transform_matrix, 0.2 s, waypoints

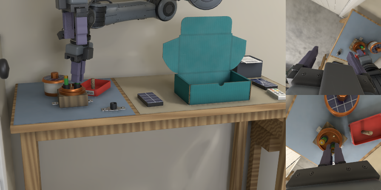R 507 -212 88, 7 -10 -99, -81 -59 0, 13. L 576 -11 265, 0 0 -100, 0 -100 0, 94. Base. Camera 928 1044 453, -45 -84 -31, -88 47 1
right matrix: 0.582 -0.810 0.073 0.507 -0.804 -0.586 -0.099 -0.212 0.123 -0.001 -0.992 0.088; gripper: 0.013
left matrix: 1.000 0.000 0.000 0.576 0.000 -1.000 0.000 -0.011 0.000 0.000 -1.000 0.265; gripper: 0.094
base: 0.000 0.000 0.000

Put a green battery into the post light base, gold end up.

right matrix: 0.582 -0.810 0.074 0.507 -0.804 -0.586 -0.098 -0.212 0.123 -0.002 -0.992 0.084; gripper: 0.000
